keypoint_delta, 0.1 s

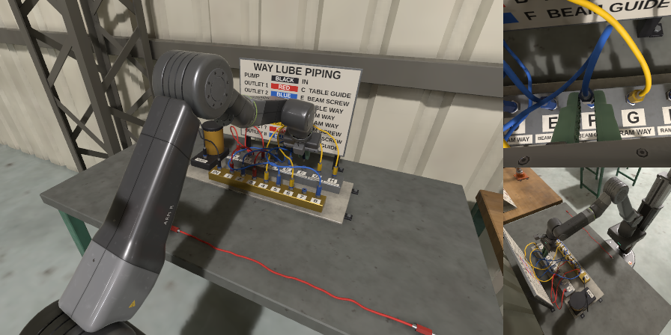R 183 454 805, 23 84 49, 90 1 -44, 13. Base. Camera 1356, 0 53 85, 100 0 0

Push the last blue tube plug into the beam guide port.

R501512500512500494489500506 B500500500
